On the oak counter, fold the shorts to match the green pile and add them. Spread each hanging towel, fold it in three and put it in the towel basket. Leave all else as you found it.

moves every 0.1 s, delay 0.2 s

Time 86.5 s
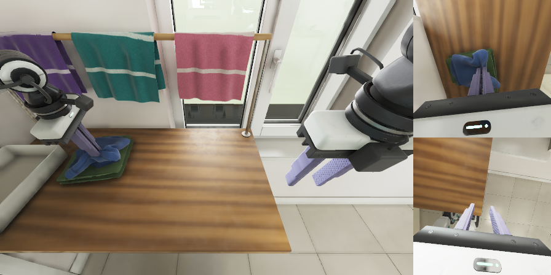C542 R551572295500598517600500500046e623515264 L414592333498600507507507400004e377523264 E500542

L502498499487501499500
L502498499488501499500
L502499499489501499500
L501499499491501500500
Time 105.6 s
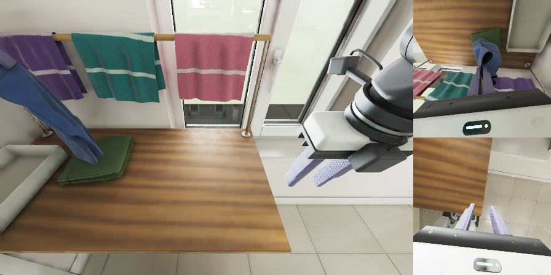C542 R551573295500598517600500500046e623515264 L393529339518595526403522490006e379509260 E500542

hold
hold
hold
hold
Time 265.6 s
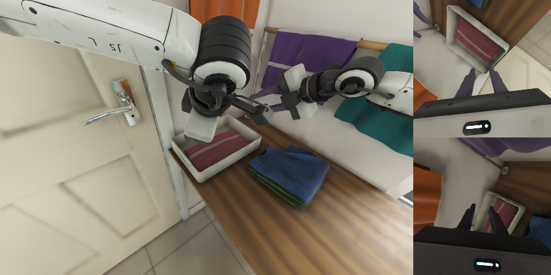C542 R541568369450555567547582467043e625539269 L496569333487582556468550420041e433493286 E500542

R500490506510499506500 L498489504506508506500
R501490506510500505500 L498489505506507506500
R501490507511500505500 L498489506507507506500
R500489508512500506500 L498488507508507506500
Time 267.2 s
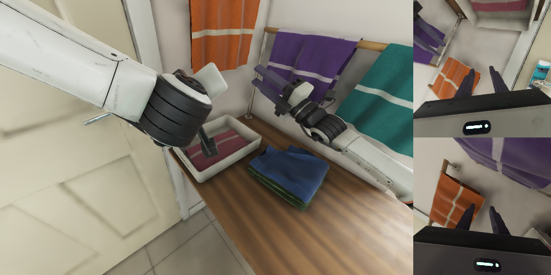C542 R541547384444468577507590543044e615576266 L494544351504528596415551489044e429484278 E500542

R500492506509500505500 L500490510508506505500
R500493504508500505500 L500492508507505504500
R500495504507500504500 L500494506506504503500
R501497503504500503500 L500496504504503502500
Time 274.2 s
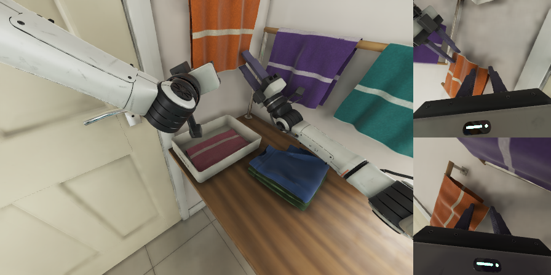C542 R532541398448450570499582558047e597576282 L497541368514514598410543506039e429490283 E500542

R500502501500500500492 L499501500500500500493
R500503502 L498501500
R500502502500500500494 L498501500500500500496
R500502501 L498501500
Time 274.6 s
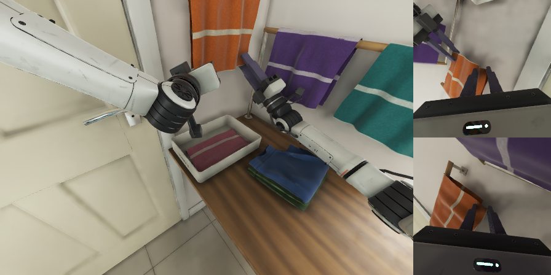C542 R532541399448450570499582558032e597576283 L496542368513514598410543506027e428490283 E500542

R500502501500500500493 L498501500500500500494
R500502502 L498501500
R500502502500500500493 L498501500500500500496
R500503502
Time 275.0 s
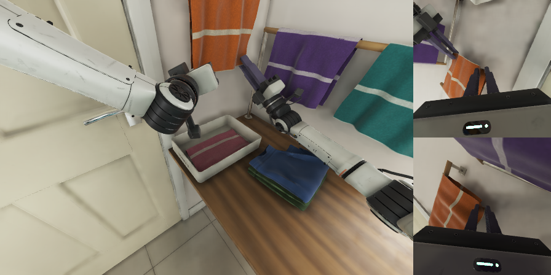C542 R532542399448450570499582558012e596576283 L495542368513514598410543506013e428490283 E500542

R500503502500500500494 L499501500500500500493
R500502501500500500494 L498501500500500500493
R500502501500500500495 L498501500500500500495
R500503502 L498501500
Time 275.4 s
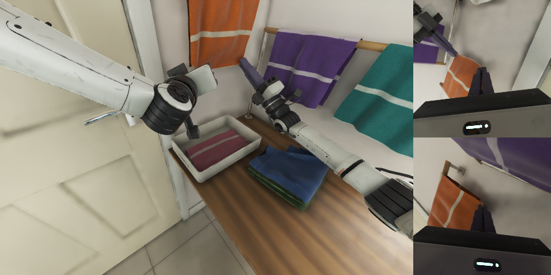C542 R532543400448450570499582558003e595576284 L494542368513514598410543506004e427490283 E500542

R500503502 L498501501
L498501501
hold
hold
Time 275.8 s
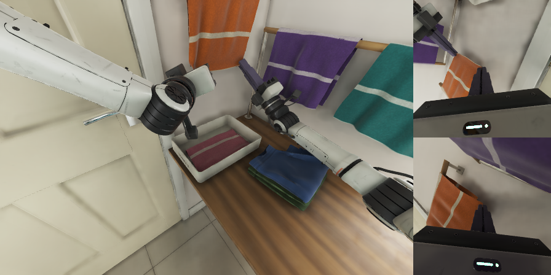C542 R531544400448450569498582558002e595576284 L494543368513513598410543506003e427490283 E500542

R501500501
hold
hold
hold
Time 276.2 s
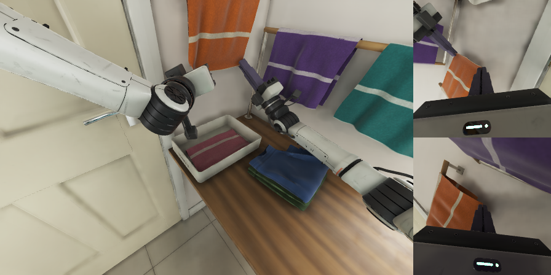C542 R532544401448450569498582558002e595575284 L494543368513514598410543506003e426490283 E500542

hold
hold
L500500499499500500500
R502498497499500499500 L501499497498500499500
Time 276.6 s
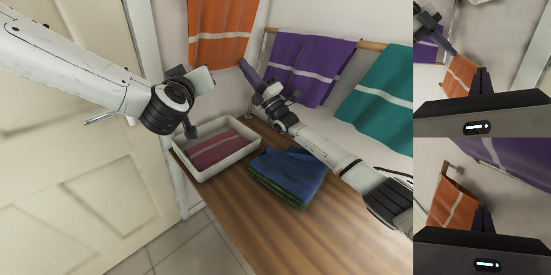C542 R532544401448450569498582558002e595575284 L494543368513514598410543506003e426490283 E500542

R505496493497499498500 L503497494496500498500
R508493487495498497500 L507494489492500497500e498488489
R510491483493498496500 L509492485489501495500e496485485
R512488479492497494500 L510491483488501494500
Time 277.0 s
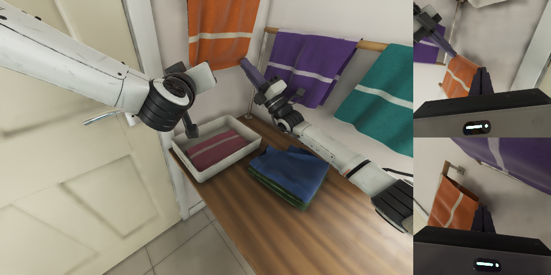C542 R534542396445456571501585553002e601574281 L496541365514522596412547502003e426488280 E500542

R512487477492497494500 L511490482487502493500
R512487477491498494500 L511488482487503493500
R511487479492498494500 L510488483488504494500
R510486480492499494500 L508488485490505493500
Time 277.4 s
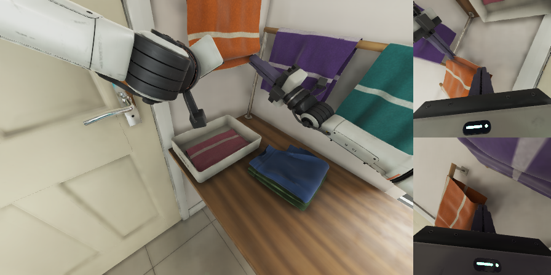C542 R539537388441469574506590543002e616566272 L500537358519537591417555496003e422482273 E500542

R508486481492500495500 L506488487491506493500
R507485482492500495500 L505486487491507492500
R507485482492500495500 L505485487491507491500
R506486483492501496500 L505485488491507491500
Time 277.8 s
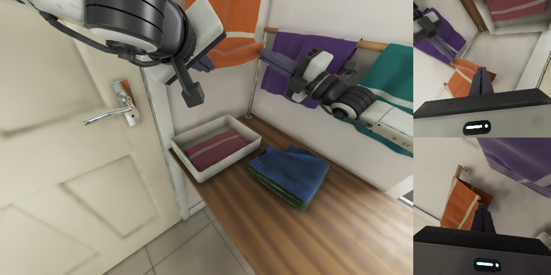C542 R543531379438483577513594531002e626552265 L503531351532547582423563494003e414482269 E500542

R506486484493501496500 L505486488492507491500
R505486485493501496500 L503487489492507492500
R505486485493501496500e505460483 L503486489493507492500
R506486485493502496500e504469484 L503485489493507491500e485509497
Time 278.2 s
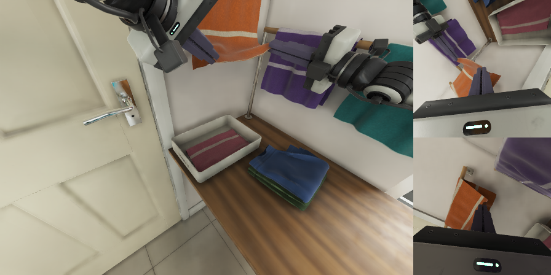C542 R546523371439497579520596519002e631534258 L505524345548552570432573493003e405485266 E500542

R506484483492502496500e503480485 L503484488491507490500
R505482481491502495500e503488487 L503482486490507490500
R504482480491501495500 L503482486490507491500
R505481480492501496500 L503482486490507492500
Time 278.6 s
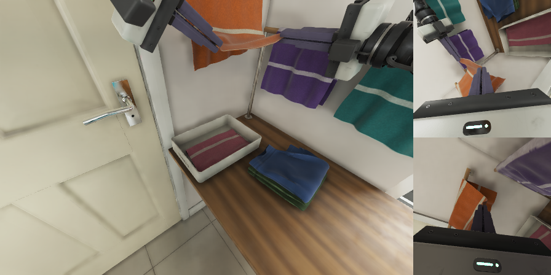C542 R549517364442509581526596508002e633525251 L506517340561552559441580490003e398490266 E500542

R506481479492502497500 L504481486490506492500
R506480478492502497500 L504480485489505491500
R506478476491502497500 L503479484487504490500
R507476475490503497500 L503477483485504490500
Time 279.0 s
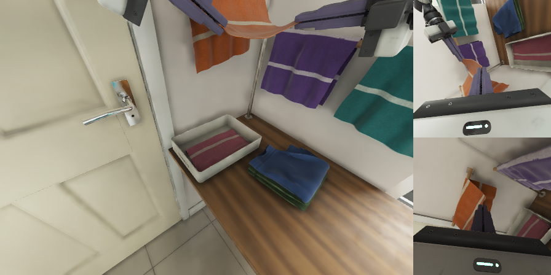C542 R552509355445523580532595495002e634522247 L508509334573552545451585481003e396495269 E500542

R506476474490504497500 L504476483484503490500
R506476474490504497500 L504477483484502491500
R506477476491503497500 L503477484485502491500
R506479477491503497500e493479498 L503478485486502491500e501500500
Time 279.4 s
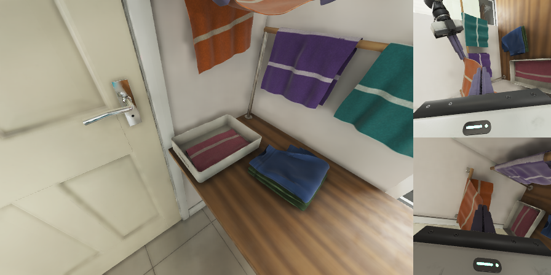C542 R555498343450537579535591479002e632515246 L509498326582549529462585463003e396496271 E500542

R505482480492503498500 L502482488488501492500
R504484483494503499500 L502484490490501493500
R502489489496502499500 L502489493492501495500
R501493493497501499500 L501493496495500497500
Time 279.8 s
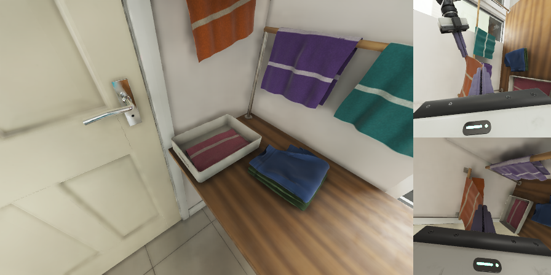C542 R557489334455547576537587467002e629507245 L510489320588543518472580448003e396496271 E500542

hold
R501499499
hold
L500500500499500500500
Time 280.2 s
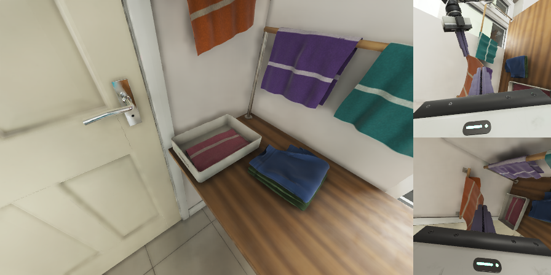C542 R558488332456550575537586465002e628505245 L511487319590541516474579444003e396497271 E500542

hold
hold
hold
B499500498
B493500489
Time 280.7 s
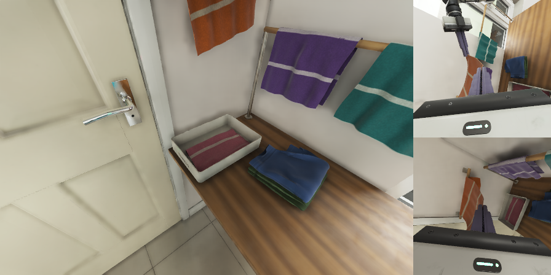C542 R558488332456550575537586465002e628506245 L511487319590542516474578444003e396497271 E500542

B482500473
B471501456
R502498496 L502499496 B463502444
B459502439
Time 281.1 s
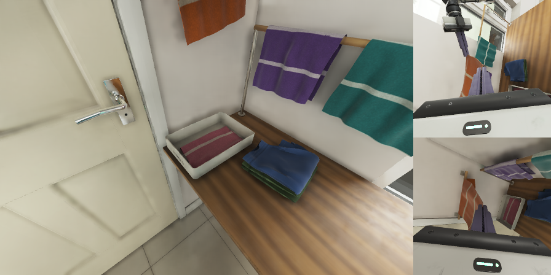C542 R558488332456550575537586465002e628505245 L511488319590542516474578443003e396497271 E500542

R500500499 L500500500 B459502439
B464502445
B472502457
B483501473
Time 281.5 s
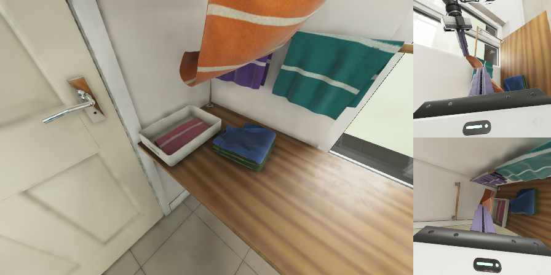C542 R558487332456549575537586465002e628506249 L511487319589542516474578444003e395497272 E500542

R498501503 B494500489
R498501503 L498501502 B501500493
B504500484
L500500500 B505500471
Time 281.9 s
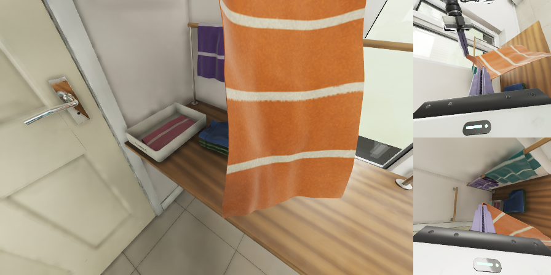C542 R558488332456550575537586465002e628506245 L511488319589542516474578444003e396497271 E500542

R502500499 B505500460
L502500500 B506499451
B508499442
R501500500 B509500435
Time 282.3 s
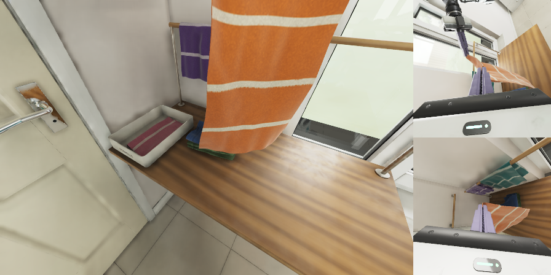C542 R558488332456550575537586465002e629506245 L511487319590542516474578444003e396497271 E500542

B510500430
R501500499500501500500 B510499427
B510499425
R501500500 B510499425
